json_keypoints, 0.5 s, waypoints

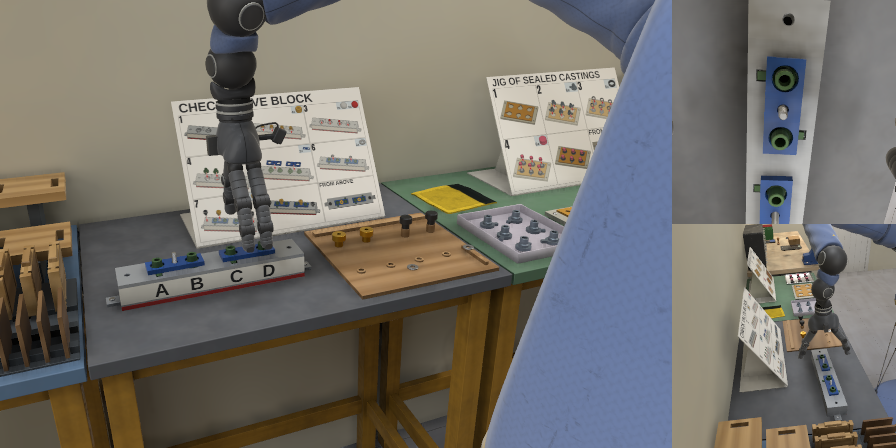R 740 5 114, -3 1 -100, -92 38 3, 152, tips 0 -91 177, 15 89 178, -15 89 178. Camera -52 579 520, 65 -65 -39, -71 -70 0
{"arm": {"points": [744.2, 4.3, 233.5, 819.9, -27.3, 110.7, 660.6, 38.0, 116.5], "thumb": [0.0, -91.4, 176.9], "index": [15.2, 89.4, 178.2], "middle": [-15.2, 89.3, 178.0]}}

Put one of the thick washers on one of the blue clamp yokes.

{"arm": {"points": [708.4, -48.9, 256.7, 772.3, -75.1, 135.6, 640.8, -21.3, 137.9], "thumb": [0.0, -74.3, 177.1], "index": [15.2, 68.0, 178.4], "middle": [-15.2, 66.9, 178.2]}}
